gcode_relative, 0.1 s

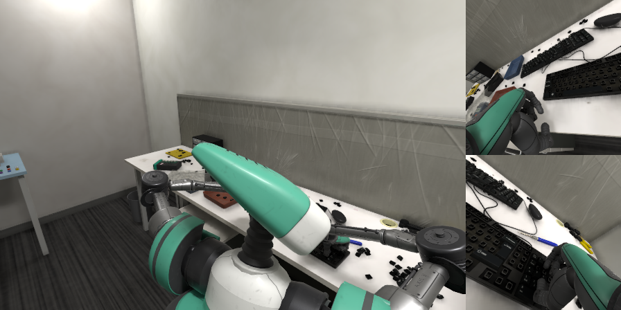R 608 -57 28, 14 -3 -99, 96 -26 14, 11, tips 17 28 107, 17 65 108, 7 44 74, -9 40 66, -21 39 59. L 551 267 82, 0 0 -100, -95 -31 0, 10, tips 18 -29 106, 18 -64 108, 6 -43 74, -10 -40 66, -21 -39 60. Base. Camera -240 -209 702, 76 56 -33, 59 -80 -1

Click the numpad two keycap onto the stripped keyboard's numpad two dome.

T1 G91 G1 X4.4 Y-1.0 Z0.0 A-0.1 B0.7 C0.0 S25.9
T2 G91 G1 X0.0 Y0.0 Z0.0 A0.0 B0.0 C0.0 S9.7
